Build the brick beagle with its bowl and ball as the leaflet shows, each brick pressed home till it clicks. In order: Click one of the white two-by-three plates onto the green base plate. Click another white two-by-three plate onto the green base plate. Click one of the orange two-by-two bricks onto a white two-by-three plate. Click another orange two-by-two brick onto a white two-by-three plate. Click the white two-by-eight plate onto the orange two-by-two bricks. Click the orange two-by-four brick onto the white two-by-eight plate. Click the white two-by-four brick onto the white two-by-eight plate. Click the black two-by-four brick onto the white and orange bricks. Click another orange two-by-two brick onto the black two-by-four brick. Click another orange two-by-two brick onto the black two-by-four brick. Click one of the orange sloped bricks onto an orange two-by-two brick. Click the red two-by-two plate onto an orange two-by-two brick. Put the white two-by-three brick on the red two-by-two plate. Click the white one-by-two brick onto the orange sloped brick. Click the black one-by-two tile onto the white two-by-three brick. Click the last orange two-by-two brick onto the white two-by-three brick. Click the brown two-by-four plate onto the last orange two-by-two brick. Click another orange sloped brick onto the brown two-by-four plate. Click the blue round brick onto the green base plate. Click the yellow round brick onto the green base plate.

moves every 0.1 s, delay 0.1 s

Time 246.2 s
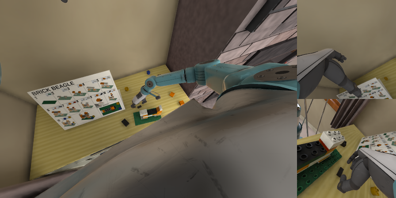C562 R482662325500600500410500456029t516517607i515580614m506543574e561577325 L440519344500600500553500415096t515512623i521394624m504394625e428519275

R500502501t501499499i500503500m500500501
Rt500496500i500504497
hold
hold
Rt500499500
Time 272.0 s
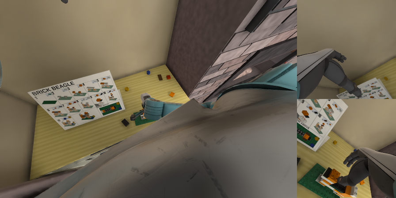C562 R495630312499600500483500599046t514516625i523576625m506577625e571599289 L440519344500600500553500415096t515512623i521394624m504394625e428520275

R519498553500528500500i500501500
R520499555501529500500
R520499555501529500500e483498516
R520499555501529500500e481496519
R520499556500529500500e478495521
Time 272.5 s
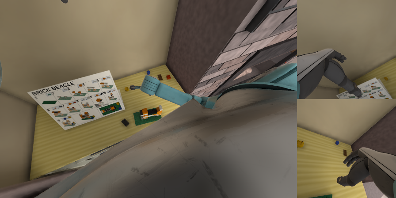C562 R505629340500600500533500594047t515516625i524578625m507577625e564599294 L440519344500600500553500415096t515512623i521394624m504394625e427520275

R519499555500529500500e475492522
R520499555501529499500e473489525
R520498555501529499500e472485528
R519499555501529500500e470480531
R518499552501527500500e471475532
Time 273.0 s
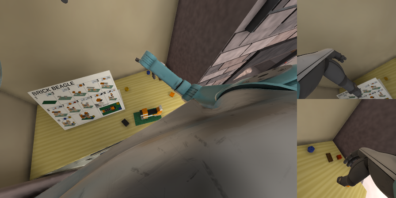C562 R516628370500600499578501563047t515516625i524578625m507577625e550594307 L440519344500600500553500415096t515512623i521394624m504394625e427520275

R517499547501524499500
R514498539501520499500
R510498531501515500500
R507499521502510500500
R505500513501506499500
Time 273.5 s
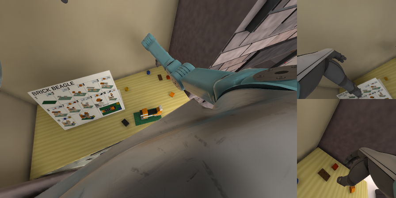C562 R524628392500600499597501526047t515516625i524578625m507577625e536579323 L440519344500600500553500415096t515512623i521394624m504394625e428520275

R502500506501503500500
R500499502501501500500
R500500500
hold
hold
Rt500497501i500504501m499496498
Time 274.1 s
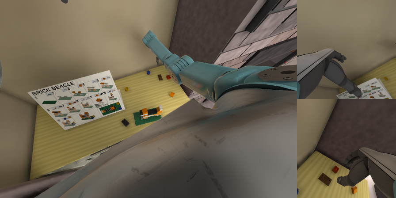C562 R525628396500600500598500520047t515516625i524578625m507577625e533574326 L440519344500600500553500415096t515512623i521394624m504394625e427520275

Rt500489501i497513501m498480488
Rt500480500i495522500m499472472
Rt500477498i494520498m500472458
Rt500482497i494515497m502486463
Rm501495478
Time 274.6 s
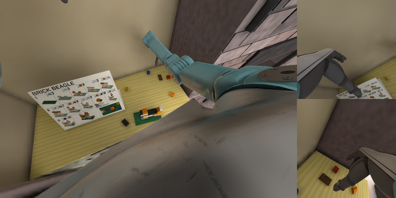C562 R525628396500600500598500520067t515492624i517602625m506544583e534574326 L440519344500600500553500415096t515512623i521394624m504394625e428520275

hold
Rm500499497
hold
Rm500500499 L500501500
R500505500e499506499 L500505500e499504501
R500512500e497515499 L499512501e496510501
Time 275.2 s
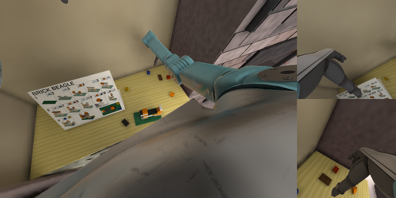C562 R525628396500600500598500520072t515488623i515606624m506543574e534574326 L440519344500600500553500415096t515512623i521394624m504394625e427520275

R500520500e497524498 L499519502e493516502
R500525500e496527499 L499525501e490520502
R500526500e496527499 L500526500e489521501
R500523500e497526499 L500522500e490517502
R500519500e498526500 L500518500e493514502
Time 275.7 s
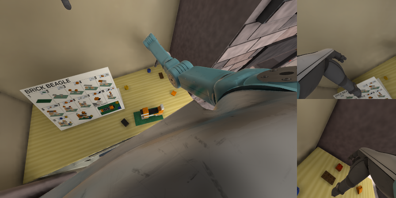C562 R526630394500600500598500520072t515488623i515606624m506543574e533576322 L441522342500600500553500415096t515512623i521394624m504394625e425519273

R500519500499500500500e498526500 L499519500e492515502
R500520500e498527500 L500521500e492516502
R500520500e498528499 L500521500e492516502
R500519500e497528498 L500519500e492515502
R500518500e496529498 L501517499e493514502
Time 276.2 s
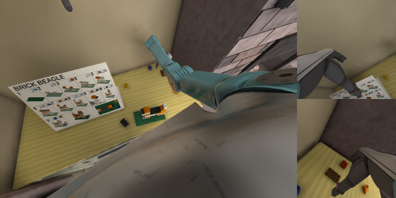C562 R529630390500600499598500520072t515488623i515606624m506543574e534580319 L443522338500600500553500415096t515512623i521394624m504394625e422517271

R500514500501500500500e496530498 L501513499e494512503
R500507500e496520497 L500507499
R500501500e497506498
L501499498
hold
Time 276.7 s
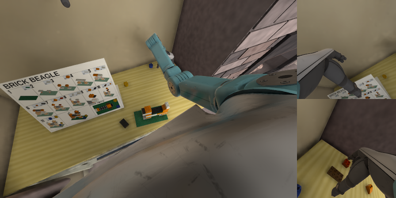C562 R530627388500600500598500520072t515488623i515606624m506543574e534584315 L445518336500600500553500415096t515512623i521394624m504394625e421515270

hold
Rt500502501i500499500
R500503500t500512502i500494502 L500500500
R500507500t500516501i500489502
R499514500t500514499i499485500
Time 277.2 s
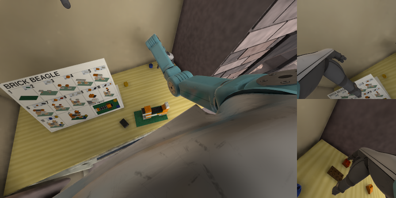C562 R530628388500600500598500520064t515494624i515603625m506543574e534584315 L445519336500600500553500415096t515512623i521394624m504394625e421515270

R499518500t500510494i500488497
R500516500t500509488i500490491
R500512500t501510484i501489483
R500507500t501508493i500494494
R500504500t500508500i501491495m500500498
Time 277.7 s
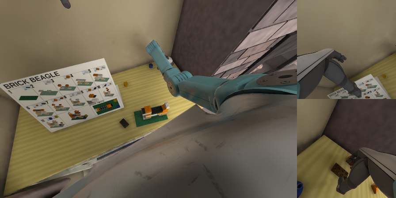C562 R530635388500600500598500520034t516513611i516580613m506543574e533584315 L445519336500600500553500415096t515512623i521394624m504394625e421515270

R500502500t500502497i500499496m500501500
Rt499503498i500497498m500500499
Rt500508496i501493499m500500498
Rt500498499i500502499m500500501
Rt500501500i501497497m500500499
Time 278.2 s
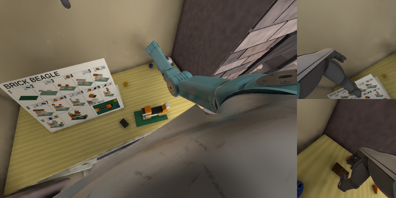C562 R530636388500600500598500520022t516521609i516573611m506544572e533584315 L445519336500600500553500415096t515512623i521394624m504394625e421515270

Rt501496498i500503497m500500502
R500502500t500499498
R500509499500499500500
R500515499
R500515499500499500500
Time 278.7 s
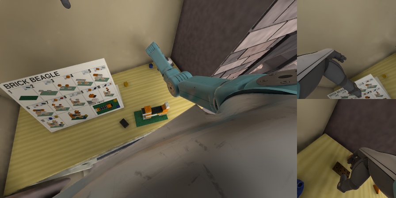C562 R530639388500600500598500521026t516518607i516575608m506544574e533584315 L445519336500600500553500415096t515512623i521394624m504394625e421515270

R500512500
R500509500
R500506500
R500503500
hold
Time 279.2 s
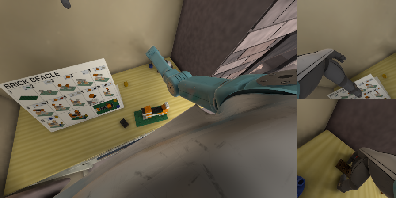C562 R530643388500600501598500521026t516518606i516575607m506544574e533584315 L445519336500600500553500415096t515512623i521394624m504394625e421515270

hold
Rt501505500i500496501
hold
R500502500i501495501
Ri500495501
Ri500495500
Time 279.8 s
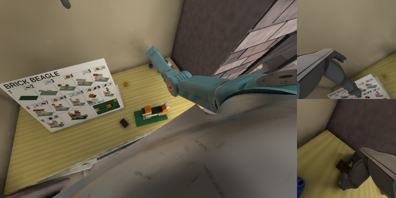C562 R530643388500600501598500521020t517523606i517572607m506544574e532583315 L445519336500600500553500415096t515512623i521394624m504394625e421515270

Rt500499500i500495500
Rt500496500i501495500
Rt500499500i500500501
Rt500506499i500497499m500500499
Rt501512497i501492496m500500497
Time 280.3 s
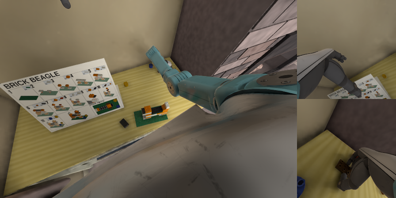C562 R530643388500600501598500521019t517521606i518566607m506544574e532583315 L445519336500600500553500415096t515512623i521394624m504394625e421515270

Rt501515495i502488494
Rt501513496m500500497
Rt501514495i502486494m500500497
Rm500500497
Rm500500497
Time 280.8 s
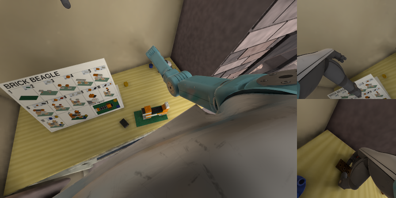C562 R530643388500600500598500521016t517525606i517567607m506544570e532583315 L445519336500600500553500415096t515512623i521394624m504394625e421515270

hold
Rm500500497
hold
R501498499
R501491499m500500497
R498484497500497500500
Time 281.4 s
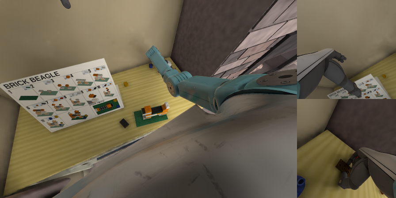C562 R530642387500600500598500521016t517525607i517567607m506544565e533584314 L445519336500600500553500415096t515512623i521394624m504394625e421515270

R493480490500492500500
R486481480500485500500 L500500500
R479485471500478499500
R474489465500473499500
R472491462499471500500
